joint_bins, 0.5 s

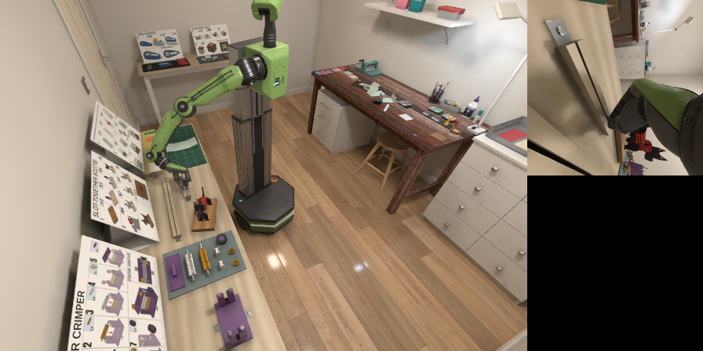R joints -50 60 34 82 -20, 109 -626 34, 70 -24 -68, 31 95 -1, 0, tips 15 37 124, 16 55 126, 6 44 74, -10 40 66. Torso joints 770. Base. Camera 1038 -883 940, -55 47 -69, 65 76 0

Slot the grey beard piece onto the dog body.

128 130 123 138 130 1 129 136 125 130 119 125 128 128 126 128 128 126 128 128 128 128
